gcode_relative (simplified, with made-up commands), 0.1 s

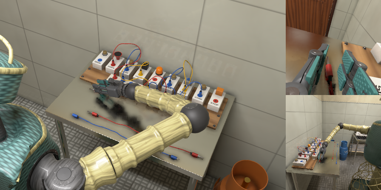R 736 112 900, 2 95 -33, 100 -3 0, 30. Base. Camera -319 -665 2198, 62 30 -72, 47 -88 4

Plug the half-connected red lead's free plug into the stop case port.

G91 G1 X0.4 Y0.5 Z-1.3 A0.0 B0.0 C0.0 S22.8
